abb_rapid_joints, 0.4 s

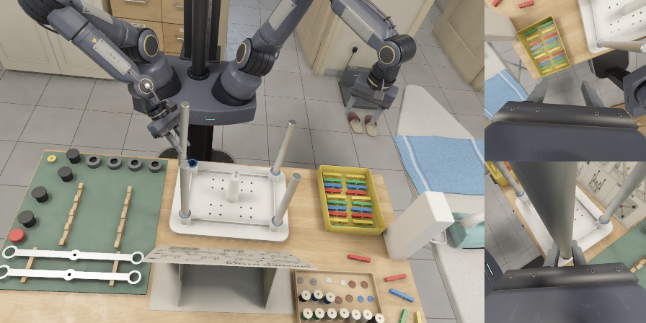R joints 24 36 44 138 -130 15 75, 366 -20 182, 35 57 -75, 85 -52 0, 24. L joints 11 7 -24 79 -13 83 -61, 358 500 381, 0 0 -100, -44 -90 0, 66. Torso joints 581. Base. Camera 1086 65 1061, -61 10 -79, 0 99 13
T_ROB_R: MoveAbsJ [24.2,36.0,44.2,138.0,-130.1,15.0,75.2], vmax, fine, tool0;
T_ROB_R: g_MoveTo 23.6;
T_ROB_L: MoveAbsJ [11.3,7.1,-24.2,79.1,-13.3,82.8,-60.8], vmax, fine, tool0;
T_ROB_L: g_MoveTo 65.8;
Set_torso [581.0];
Set_base [0.0,0.0,0.0];

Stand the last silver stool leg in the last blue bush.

T_ROB_R: MoveAbsJ [24.3,38.5,46.9,138.9,-131.3,19.0,77.0], vmax, fine, tool0;
T_ROB_R: g_MoveTo 9.6;
Set_base [0.2,-0.1,0.0];
